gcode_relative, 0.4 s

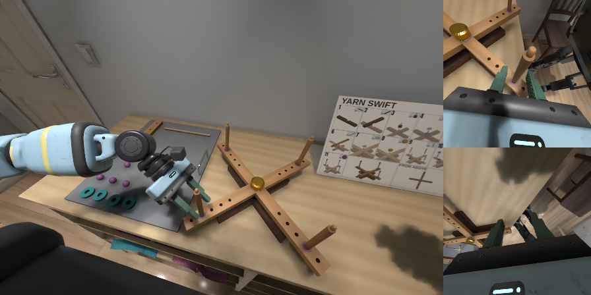R 392 -393 231, -16 18 -97, -73 -68 0, 56. L 354 115 124, -21 -74 -64, -96 27 0, 40. Base. Head 14 43. Camera 198 20 488, 71 17 -68, 24 -97 0

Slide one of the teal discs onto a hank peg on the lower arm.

T2 G91 G1 X7.2 Y62.4 Z8.0 A14.1 B-3.7 C4.4 S52.6
